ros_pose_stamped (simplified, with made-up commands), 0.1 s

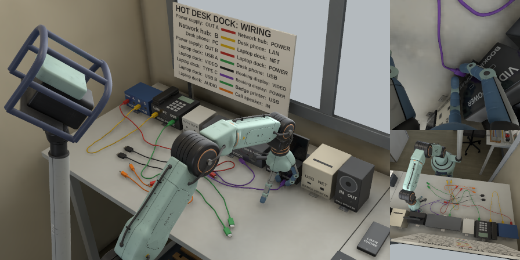R 620 -80 18, 10 0 -99, 99 3 10, 87, tips 0 -116 124, 16 9 147, -17 10 146. Base. Camera -501 -759 1179, 59 56 -58, 65 -76 -7
pose: {position: {x: 0.6203, y: -0.0796, z: 0.0180}, orientation: {x: 0.695, y: 0.717, z: 0.036, w: 0.036}}
gripper: {position: 0.0870}
thumb: {thumb_x: 0.0000, thumb_y: -0.1158, thumb_z: 0.1239}
index: {index_x: 0.0165, index_y: 0.0094, index_z: 0.1470}
middle: {middle_x: -0.0171, middle_y: 0.0099, middle_z: 0.1461}
base: {forward: 0.0000, left: 0.0000, turn_left: 0.000}

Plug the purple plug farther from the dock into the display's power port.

pose: {position: {x: 0.6210, y: -0.0804, z: 0.0165}, orientation: {x: 0.696, y: 0.716, z: 0.040, w: 0.039}}
gripper: {position: 0.0872}
thumb: {thumb_x: 0.0000, thumb_y: -0.1167, thumb_z: 0.1230}
index: {index_x: 0.0164, index_y: 0.0093, index_z: 0.1470}
middle: {middle_x: -0.0169, middle_y: 0.0099, middle_z: 0.1461}
base: {forward: 0.0000, left: 0.0001, turn_left: 0.000}
